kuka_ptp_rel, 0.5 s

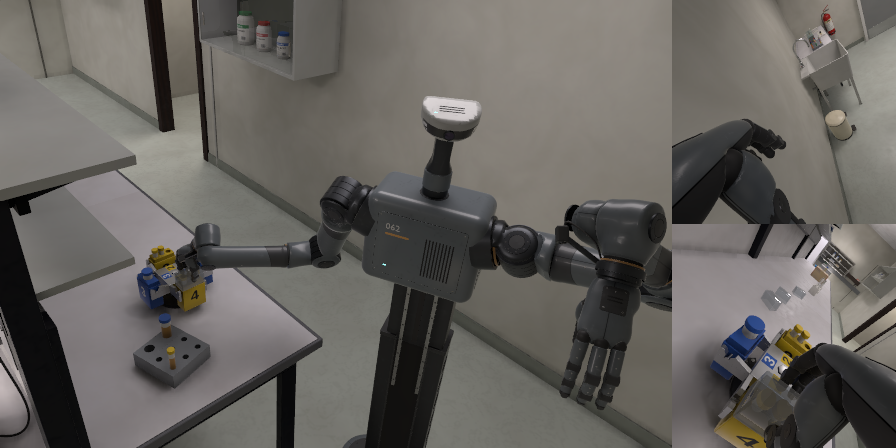R joints -26 15 52 98 -4 -76 63, 72 -725 152, -1 -2 -100, -39 -92 2, 40, tips 16 18 123, 26 75 124, 6 75 123, -14 43 56. L joints 53 93 -8 114 93 -96 39, 504 343 656, 0 -1 -100, -100 0 0, 96, tips 17 13 122, 29 -106 123, 6 -107 125, -18 -107 121. Torso joints 916. Base. Camera 1189 210 1238, -79 -31 -53, -40 91 6

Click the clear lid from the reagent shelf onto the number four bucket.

R: PTP_REL {A1 -0.69, A2 -0.26, A3 0.89, A4 3.96, A5 0.63, A6 -3.09, A7 -1.02}
R: GRIP(24.9)
R: SET_thumb({thumb_x 0.0, thumb_y 1.8, thumb_z -0.2})
R: SET_index({index_x 0.0, index_y -1.5, index_z -0.4})
L: PTP_REL {A1 -2.02, A2 1.06, A3 1.45, A4 -0.28, A5 0.69, A6 0.96, A7 -0.84}
